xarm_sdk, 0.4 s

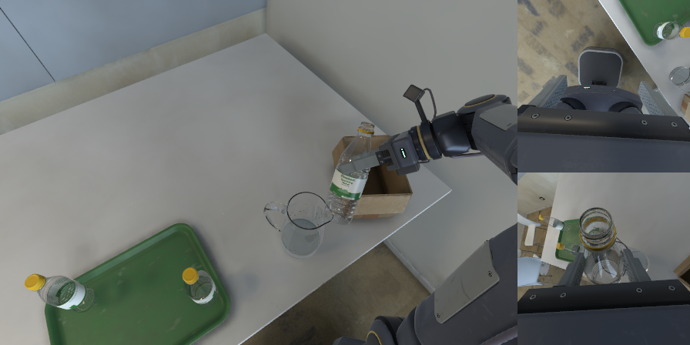R 169 -519 359, 78 6 -63, -37 -76 -54, 58. L 377 -8 464, 0 0 -100, 0 -100 0, 110. Camera 267 -151 838, 14 -54 -83, -98 -22 -3
right.set_servo_cartesian([168.6, -519.4, 359.5, -139.2, -34.4, -52.2])
right.set_gripper_position(446)
left.set_servo_cartesian([377.0, -8.0, 463.7, 179.9, 0.1, 0.0])
left.set_gripper_position(850)

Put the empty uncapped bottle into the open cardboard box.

right.set_servo_cartesian([115.8, -609.6, 344.1, -157.0, -45.7, -39.9])
right.set_gripper_position(392)
left.set_servo_cartesian([376.9, -8.2, 463.7, 179.9, 0.1, 0.0])
